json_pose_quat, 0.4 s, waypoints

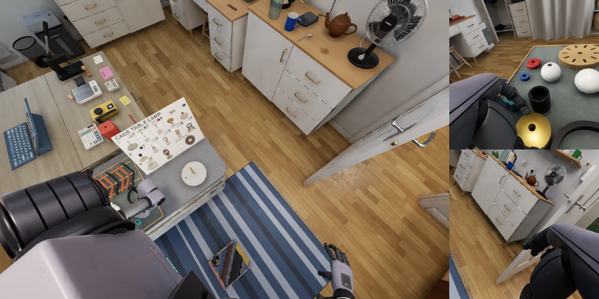R 387 -376 158, 21 12 -97, 91 34 23, 96, tips 15 -12 123, 26 106 124, 5 106 125, -16 106 122, -40 102 103. L -76 410 32, -16 31 -94, 85 53 3, 29, tips 14 -14 124, 23 -73 126, 5 -44 64, -12 -42 56, -27 -39 52. Base. Head 44 67. Camera 202 40 1007, 28 27 -92, 69 -72 0
{"right": {"position": [0.387, -0.376, 0.158], "rotation": [0.051, 0.564, 0.817, 0.108], "gripper": 0.096, "thumb": [0.015, -0.012, 0.123], "index": [0.026, 0.106, 0.124], "middle": [0.005, 0.106, 0.125], "ring": [-0.016, 0.106, 0.122], "little": [-0.040, 0.102, 0.103]}, "left": {"position": [-0.076, 0.410, 0.032], "rotation": [0.146, -0.476, -0.862, -0.098], "gripper": 0.029, "thumb": [0.014, -0.014, 0.124], "index": [0.023, -0.073, 0.126], "middle": [0.005, -0.044, 0.064], "ring": [-0.012, -0.042, 0.056], "little": [-0.027, -0.039, 0.052]}, "base": [0.000, 0.000, 0.000], "head": [0.768, 1.172]}

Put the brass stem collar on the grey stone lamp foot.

{"right": {"position": [0.387, -0.375, 0.158], "index": [0.026, 0.105, 0.124]}, "left": {"position": [-0.029, 0.403, 0.095], "rotation": [0.138, -0.337, -0.928, -0.079], "gripper": 0.016, "thumb": [0.016, -0.031, 0.122], "index": [0.022, -0.057, 0.122], "middle": [0.005, -0.045, 0.063], "little": [-0.027, -0.039, 0.051]}}
